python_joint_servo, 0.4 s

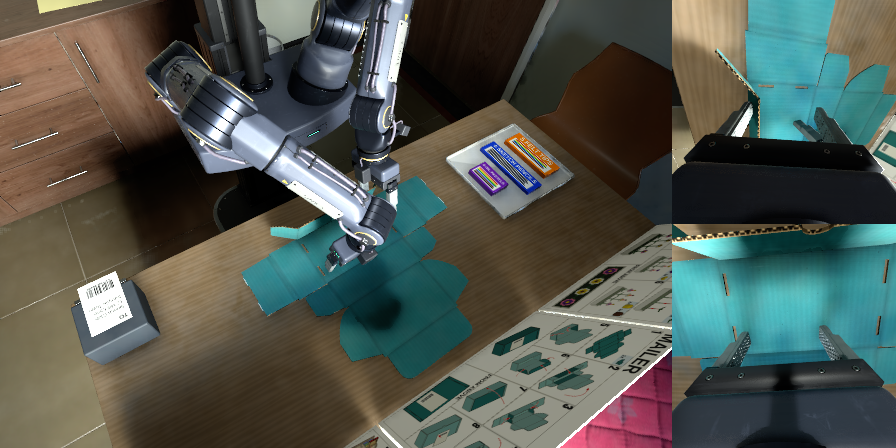R joints -8 67 14 69 -30 69 32, 516 -44 17, -25 -1 -97, -5 100 0, 100. L joints -25 40 -3 113 -49 31 -23, 452 72 77, 25 2 -97, 96 6 26, 90. Torso joints 490. Base. Camera 865 -319 847, -44 30 -85, 53 85 2
right.servo_j([-0.134, 1.162, 0.246, 1.204, -0.526, 1.210, 0.566])
right.gripper.move(0.100)
left.servo_j([-0.435, 0.692, -0.058, 1.967, -0.859, 0.536, -0.400])
left.gripper.move(0.090)
torso.move(0.490)
base.move(0.000, 0.000, 0.000)

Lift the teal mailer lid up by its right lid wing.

right.servo_j([0.043, 0.990, 0.335, 1.348, -0.481, 0.975, 0.432])
right.gripper.move(0.090)
left.servo_j([-0.377, 0.780, 0.106, 1.897, -0.637, 0.708, -0.515])
left.gripper.move(0.040)
